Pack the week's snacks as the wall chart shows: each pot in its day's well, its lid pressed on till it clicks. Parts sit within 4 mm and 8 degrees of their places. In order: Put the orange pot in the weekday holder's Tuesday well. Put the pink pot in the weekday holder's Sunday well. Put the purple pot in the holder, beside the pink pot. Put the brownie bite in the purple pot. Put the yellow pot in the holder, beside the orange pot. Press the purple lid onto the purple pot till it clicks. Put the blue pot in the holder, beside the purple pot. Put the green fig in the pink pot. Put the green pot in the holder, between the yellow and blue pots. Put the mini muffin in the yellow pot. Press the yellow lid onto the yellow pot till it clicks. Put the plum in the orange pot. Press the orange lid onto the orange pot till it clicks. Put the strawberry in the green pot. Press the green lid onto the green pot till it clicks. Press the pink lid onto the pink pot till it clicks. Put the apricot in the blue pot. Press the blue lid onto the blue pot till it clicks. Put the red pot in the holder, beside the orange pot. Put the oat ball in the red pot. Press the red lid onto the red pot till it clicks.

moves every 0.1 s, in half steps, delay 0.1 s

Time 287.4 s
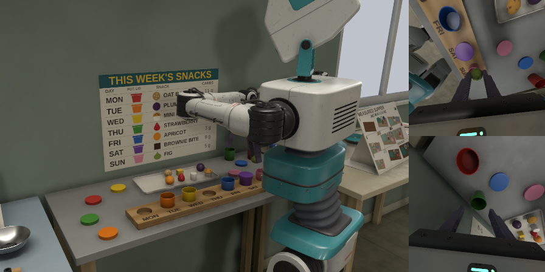C517 R535642662466594507480500402072e629561639 L561635591522597508465500594035e494565532

L519504499
hold
hold
hold
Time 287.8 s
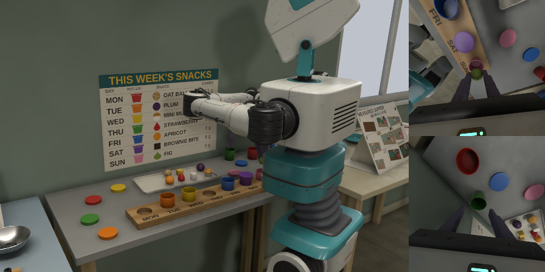C517 R535642662466594507480500402072e629561639 L567636591522597508468500595035e498565534

R501508497 L497508499501502497500
R501518497 L497518499
R501534497 L499528498500500500500
R501544497 L499534498
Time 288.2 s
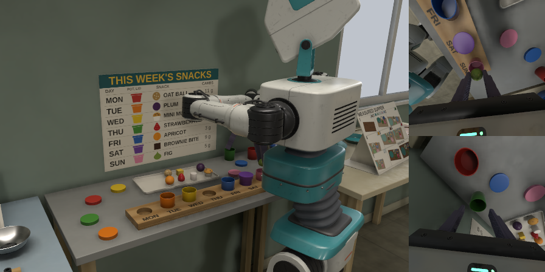C517 R535644662466594507480500402072e629561639 L566638591523597508468500595035e497567534

R501538497 L500530500
R500524500 L498522501
R498510501 L500510500
hold
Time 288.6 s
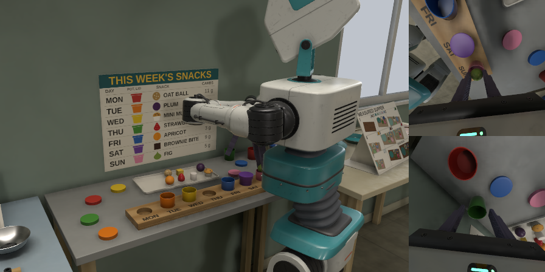C517 R535652661466594507480500402072e628564639 L566644591523597508468500595035e497570534

hold
R502500499500500500475 L500500500500500500515
hold
hold
hold
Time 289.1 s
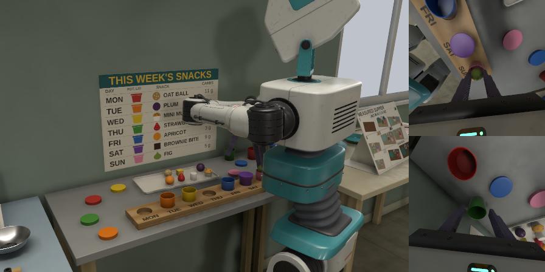C517 R535652661466594507480500402072e628564639 L566644591523597508468500595035e497570534

hold
hold
R498498501 L498498501
R498490501500500500494e498490501 L492490503
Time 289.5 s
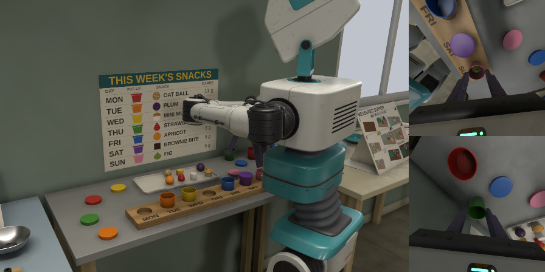C517 R535652661466594507480500402052e628564639 L566644591523597508468500595050e497570534

R500476500e503486501 L480482506
R500454500e509482499 L456480513499504503500
R500436500e509478499 L430480521498508504500
R500430500e511472498 L411482526497518507500
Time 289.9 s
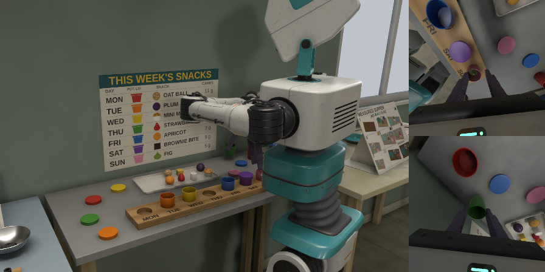C517 R535644661465594507480500402052e629562639 L559640593522597507470500595050e496568532

R500432500 L401484528498526511500
R500448500 L399488529498530516500
R500470500 L398496530498532516500
R500488500 L399508532500534517500
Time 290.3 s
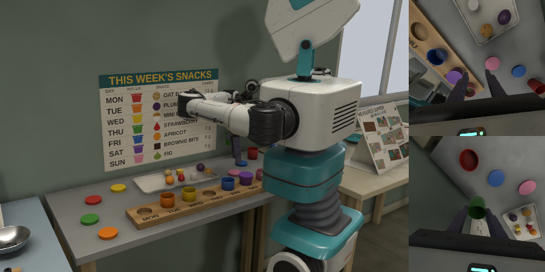C517 R535631661466594507480500402052e631557639 L537637599514599501490500599050e493565531

L400518531501534516500
L410528527503530515500
L424534523502524513500
L448530516501516509500
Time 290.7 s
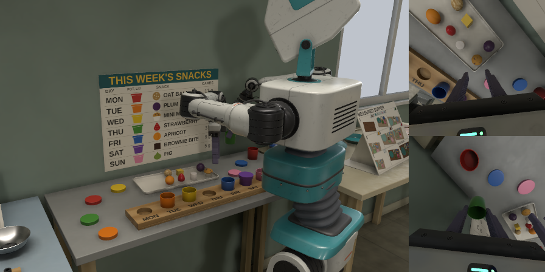C517 R535630661466594507480500402052e631556639 L516642605504600500513500599050e495566532

L471522510502510506500
L486510504
hold
L500500500
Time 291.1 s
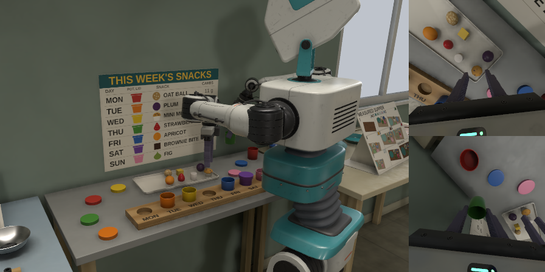C517 R535630661466594507480500402052e631556639 L510646606500600500520500598050e497568533

hold
L500502500
L500508500
L502518499
L503532501
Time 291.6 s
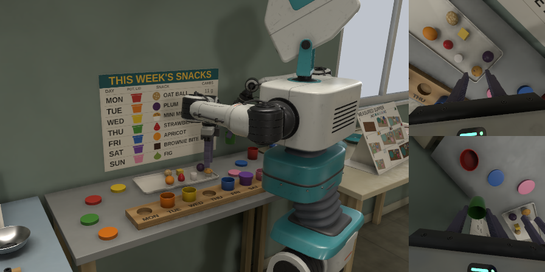C517 R535630661466594507480500402052e631556639 L510647607500600500520500598050e497568533

L500542500
L500536500
L500524500
hold
